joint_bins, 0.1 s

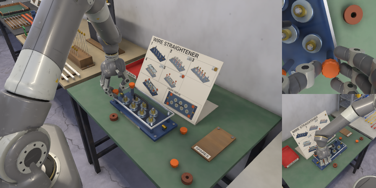R joints -33 41 19 96 -31 53 -129, 459 422 95, -1 0 -100, -99 11 1, 26, tips 0 -23 176, 30 16 176, 0 26 178, -30 14 176. Torso joints 768. Base. Camera 161 -420 725, 37 71 -60, 88 -48 -4

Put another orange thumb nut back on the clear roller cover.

122 127 119 129 136 126 166 19 128 128 128 128 128 128 128 128 128 128 128 128 128 128 128 128
